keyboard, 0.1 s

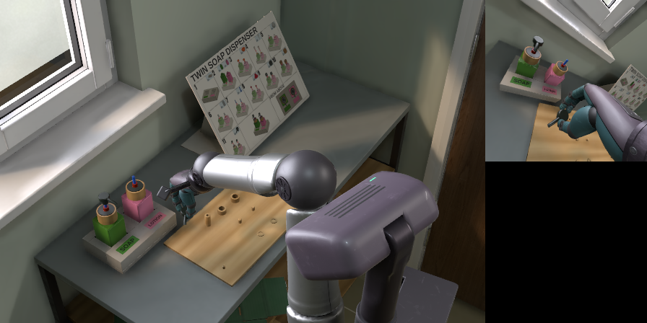R -147 1199 1164, 0 100 0, -53 0 85, 19, tips 14 29 124, 24 62 126, 6 64 125, -10 43 56, -22 42 51. Base. Camera 1354, -1 67 74, 100 1 0

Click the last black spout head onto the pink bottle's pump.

> a9 r7 w6 q4 x15
